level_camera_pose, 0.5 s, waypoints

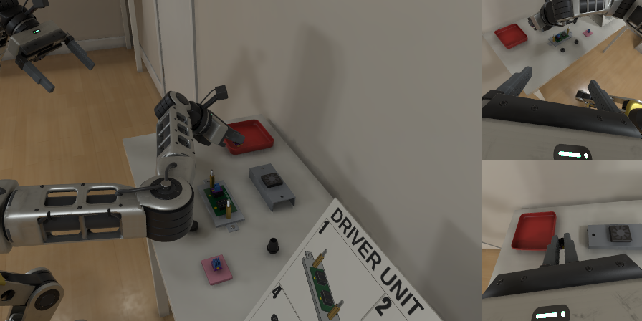R 4 559 858, 66 60 44, 56 0 -83, 11. L -373 401 857, 70 63 -33, -46 5 -89, 110. Camera 1450, 1 59 81, 100 -2 0
R501640465566560544556500417011 L407600464570563467454505411110

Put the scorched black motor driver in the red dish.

R506644491560560553567500425000 L407600464570563467454505412110
